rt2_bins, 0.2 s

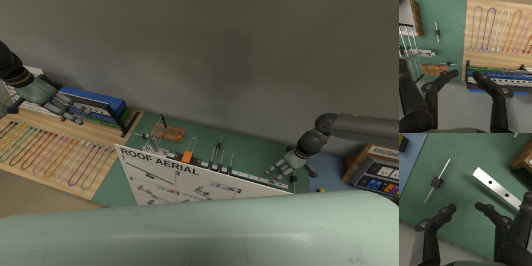R 315 -437 136, -17 1 -98, -33 94 7, 35, tips 0 -27 145, 23 102 129, 0 26 146, -23 102 129. L 505 477 413, 0 0 -100, 33 94 0, 26, tips 0 23 144, 23 -102 129, 0 -21 147, -23 -102 129. Base. Camera 123 -4 846, 52 -4 -85, -7 -100 0

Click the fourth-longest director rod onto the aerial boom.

0 126 105 123 127 132 70 182 128 128 128 128 128 128 128 128 128 128 128 128 128 128 128 128 128 128 203 128 128 128 128 128 128 128 128 128 128 128 128 128 128 128
